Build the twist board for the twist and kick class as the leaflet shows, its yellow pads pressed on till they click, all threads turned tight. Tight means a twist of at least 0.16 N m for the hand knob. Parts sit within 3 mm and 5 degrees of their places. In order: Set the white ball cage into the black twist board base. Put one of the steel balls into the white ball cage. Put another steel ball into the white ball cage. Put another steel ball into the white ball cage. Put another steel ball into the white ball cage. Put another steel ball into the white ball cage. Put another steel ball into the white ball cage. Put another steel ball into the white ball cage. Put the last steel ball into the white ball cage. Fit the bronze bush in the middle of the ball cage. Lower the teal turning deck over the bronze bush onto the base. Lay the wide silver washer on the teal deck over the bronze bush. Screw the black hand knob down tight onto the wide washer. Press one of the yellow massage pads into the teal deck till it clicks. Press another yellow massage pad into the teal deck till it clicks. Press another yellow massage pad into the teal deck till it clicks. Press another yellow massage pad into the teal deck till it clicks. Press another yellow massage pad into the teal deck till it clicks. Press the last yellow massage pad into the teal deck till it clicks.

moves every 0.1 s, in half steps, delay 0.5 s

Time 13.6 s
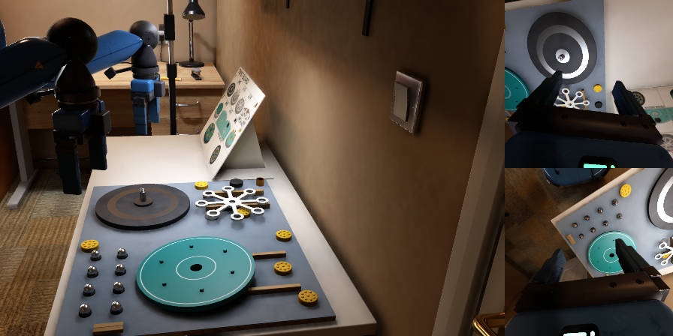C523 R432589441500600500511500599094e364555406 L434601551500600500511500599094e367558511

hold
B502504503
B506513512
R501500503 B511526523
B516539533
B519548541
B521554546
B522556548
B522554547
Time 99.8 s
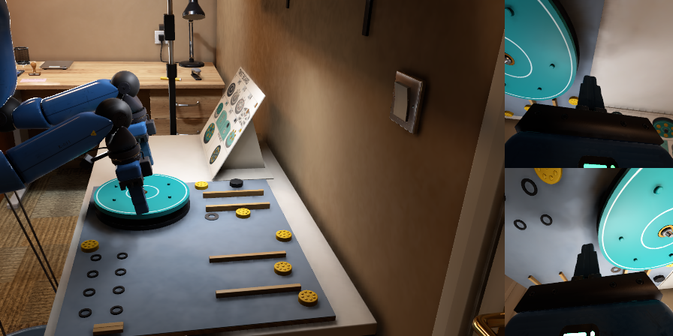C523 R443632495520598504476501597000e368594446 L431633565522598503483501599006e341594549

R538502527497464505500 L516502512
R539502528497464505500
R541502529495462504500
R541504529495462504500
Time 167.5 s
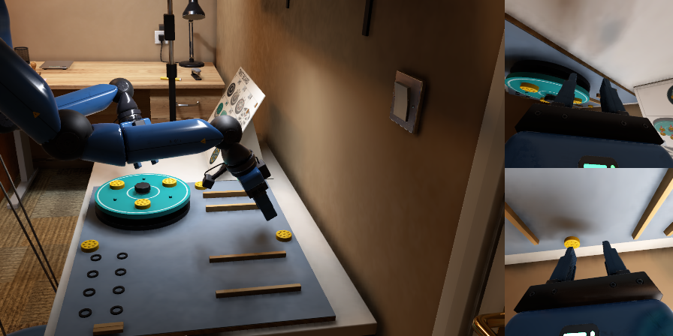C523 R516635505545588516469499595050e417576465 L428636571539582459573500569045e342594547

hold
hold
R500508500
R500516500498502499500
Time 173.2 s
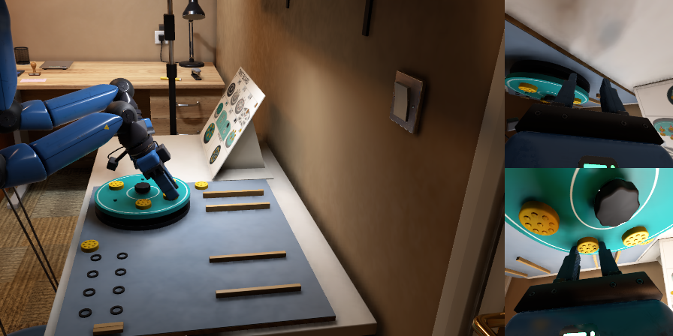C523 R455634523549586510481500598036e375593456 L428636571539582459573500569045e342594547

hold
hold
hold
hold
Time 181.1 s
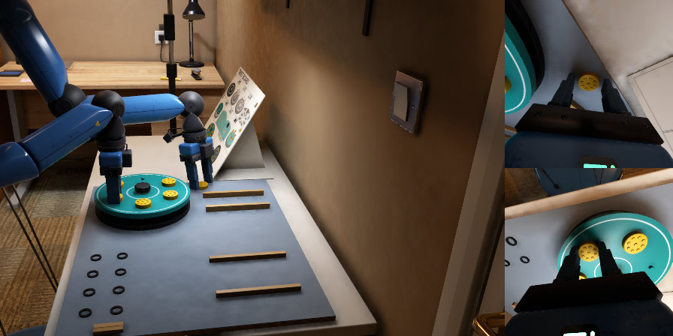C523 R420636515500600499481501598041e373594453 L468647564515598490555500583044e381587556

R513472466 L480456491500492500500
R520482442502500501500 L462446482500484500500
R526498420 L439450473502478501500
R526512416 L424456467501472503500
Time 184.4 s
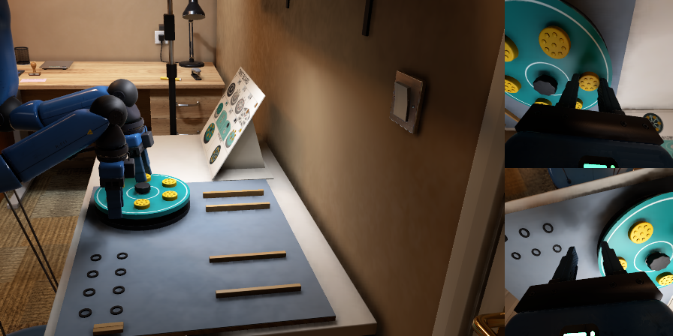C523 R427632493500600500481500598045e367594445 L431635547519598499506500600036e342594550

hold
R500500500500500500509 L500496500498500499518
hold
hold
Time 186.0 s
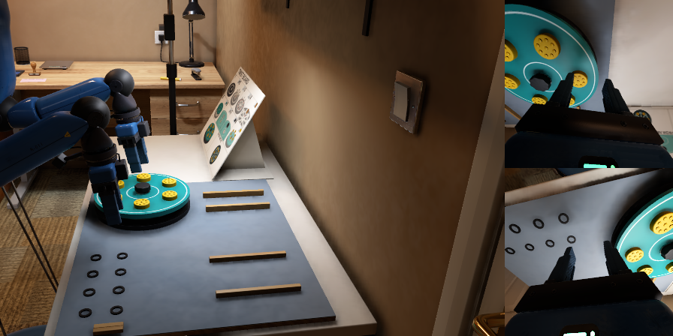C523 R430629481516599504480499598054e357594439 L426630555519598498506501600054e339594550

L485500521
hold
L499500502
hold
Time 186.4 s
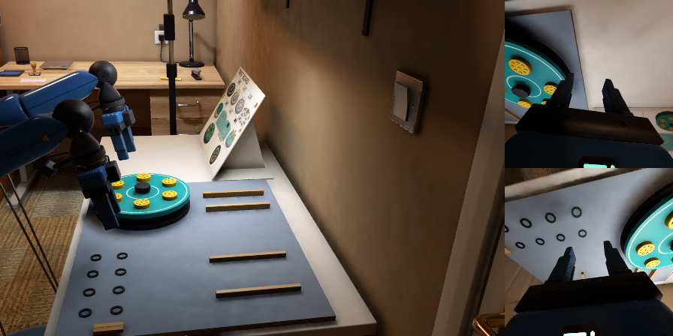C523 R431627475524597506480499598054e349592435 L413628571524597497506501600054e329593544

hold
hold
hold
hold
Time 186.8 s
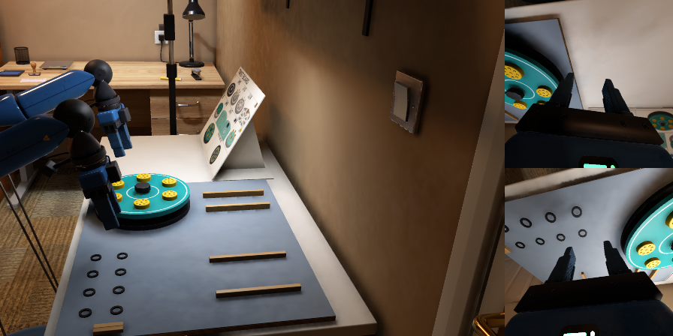C523 R431628475524597506480499598054e349592435 L410628575525597498507500600054e328592541

hold
hold
hold
hold
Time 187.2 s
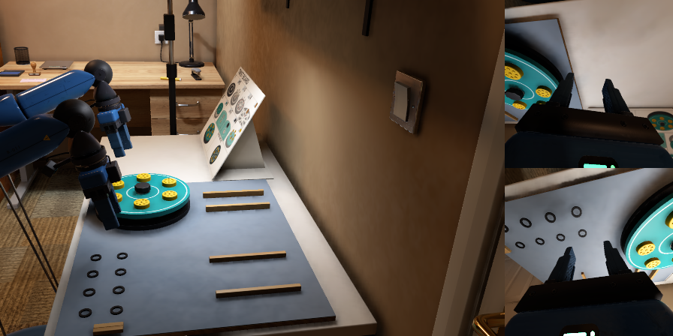C523 R431628475524597506480499598054e349592435 L410629576525597498506500600054e328592541

hold
hold
hold
hold
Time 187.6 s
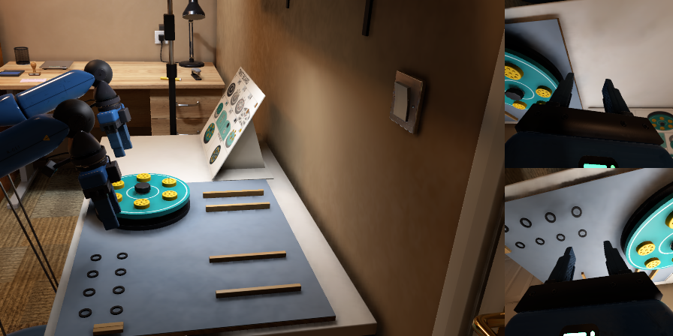C523 R431628475524597506480499598054e349592435 L410629576525597498506500600054e328592541

done
